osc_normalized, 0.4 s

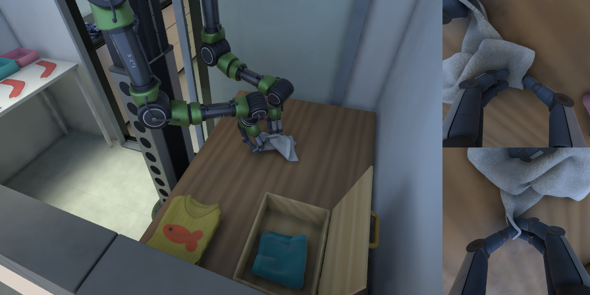R 349 33 23, 28 5 -96, 95 -19 26, 0, tips 0 -6 141, 12 7 144, -12 7 144. L 373 156 20, 10 -11 -99, -67 72 -15, 23, tips 0 21 145, 12 -20 146, -12 -20 146. Base. Camera 659 -713 813, -39 61 -69, 87 48 -7

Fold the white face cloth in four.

[0.000, 0.000, 0.000, 0.000, 0.000, 0.000, 1.00, 0.000, 0.000, 0.000, 0.000, 0.000, 0.000, 0.000, 0.000, 0.000, -0.011, 0.017, -0.004, 0.000, 0.000, 0.000, 1.00, 0.000, -0.084, -0.034, 0.000, 0.067, -0.026, 0.000, 0.070, -0.024, 0.000, 0.000, 0.000]
